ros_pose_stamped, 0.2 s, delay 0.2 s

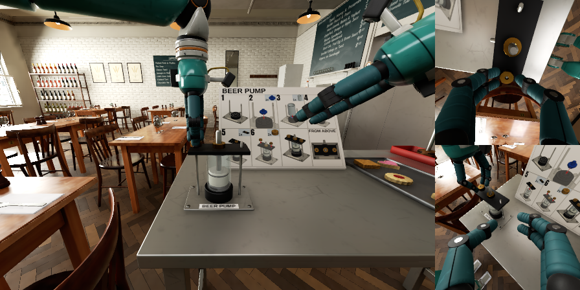R 461 -152 1058, 59 54 -60, 68 -73 0, 33, tips 0 -26 145, 12 24 146, -12 25 147. L 533 46 999, -1 0 -100, -99 -13 1, 26, tips 0 22 145, 12 -21 146, -12 -21 146. Base. Head 0 17. Camera 202 0 1084, 96 0 -29, 0 -100 0
right_pose: {position: {x: 0.4611, y: -0.1517, z: 1.0579}, orientation: {x: -0.832, y: -0.327, z: -0.417, w: 0.162}}
right_gripper: {position: 0.0332}
right_thumb: {thumb_x: 0.0000, thumb_y: -0.0257, thumb_z: 0.1452}
right_index: {index_x: 0.0115, index_y: 0.0244, index_z: 0.1462}
right_middle: {middle_x: -0.0115, middle_y: 0.0248, middle_z: 0.1467}
left_pose: {position: {x: 0.5330, y: 0.0463, z: 0.9991}, orientation: {x: 0.751, y: -0.660, z: -0.003, w: 0.001}}
left_gripper: {position: 0.0260}
left_thumb: {thumb_x: 0.0000, thumb_y: 0.0222, thumb_z: 0.1455}
left_index: {index_x: 0.0115, index_y: -0.0205, index_z: 0.1464}
left_middle: {middle_x: -0.0115, middle_y: -0.0211, middle_z: 0.1465}
base: {forward: 0.0000, left: 0.0000, turn_left: 0.000}
head: {pan: -0.002, tilt: 0.299}

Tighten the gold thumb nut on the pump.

right_pose: {position: {x: 0.4611, y: -0.1516, z: 1.0577}, orientation: {x: -0.833, y: -0.327, z: -0.416, w: 0.162}}
left_pose: {position: {x: 0.5339, y: 0.0452, z: 1.0033}, orientation: {x: 0.972, y: -0.234, z: -0.003, w: 0.003}}
left_gripper: {position: 0.0262}
left_thumb: {thumb_x: 0.0000, thumb_y: 0.0224, thumb_z: 0.1454}
left_index: {index_x: 0.0115, index_y: -0.0207, index_z: 0.1463}
left_middle: {middle_x: -0.0115, middle_y: -0.0205, middle_z: 0.1464}
